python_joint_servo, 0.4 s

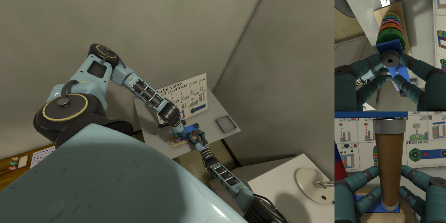R joints 30 6 -96 38 -138 -43 -86, 435 85 71, 50 85 -14, 86 -50 0, 25, tips 19 -21 129, 19 20 130, -19 19 129, -19 -19 130. L joints 79 57 -122 130 42 -50 -47, 342 139 185, 22 -23 -95, 74 67 0, 23, tips 19 19 131, 19 -20 131, -19 -14 130, -19 13 129. Torso joints 861. Base. Head 39 58. Camera 106 45 787, 41 34 -85, 63 -77 0
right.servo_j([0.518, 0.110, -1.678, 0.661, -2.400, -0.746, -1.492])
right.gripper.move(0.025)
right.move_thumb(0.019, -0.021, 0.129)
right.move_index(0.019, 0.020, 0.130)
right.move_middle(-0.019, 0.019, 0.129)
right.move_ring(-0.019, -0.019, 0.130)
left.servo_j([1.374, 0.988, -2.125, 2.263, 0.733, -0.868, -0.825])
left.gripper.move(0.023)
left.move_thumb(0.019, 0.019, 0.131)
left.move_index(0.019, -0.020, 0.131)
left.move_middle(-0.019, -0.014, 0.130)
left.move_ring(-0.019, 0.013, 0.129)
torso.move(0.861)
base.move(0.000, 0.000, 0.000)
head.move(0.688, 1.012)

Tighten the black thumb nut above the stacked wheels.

right.servo_j([0.518, 0.108, -1.678, 0.658, -2.401, -0.749, -1.492])
right.gripper.move(0.010)
right.move_thumb(0.019, -0.002, 0.122)
right.move_index(0.019, -0.011, 0.114)
right.move_middle(-0.019, -0.009, 0.116)
right.move_ring(-0.019, 0.009, 0.116)
left.servo_j([1.511, 0.921, -2.189, 2.091, 1.425, -0.768, -2.325])
left.gripper.move(0.007)
left.move_thumb(0.019, 0.009, 0.127)
left.move_index(0.019, -0.005, 0.127)
left.move_middle(-0.019, -0.005, 0.126)
left.move_ring(-0.019, 0.004, 0.126)
base.move(0.000, 0.000, 0.001)
head.move(0.685, 1.012)
